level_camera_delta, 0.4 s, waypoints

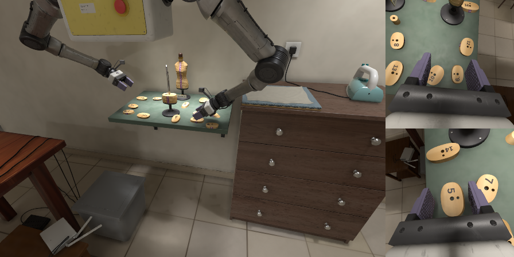R 13 475 951, -79 58 20, 24 0 97, 65. L -408 361 1131, 77 61 -19, -24 0 -97, 66. Base. Camera 1340, -1 51 86, 100 3 0

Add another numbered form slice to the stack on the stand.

R500525500500500499497 L500500500 B500500500
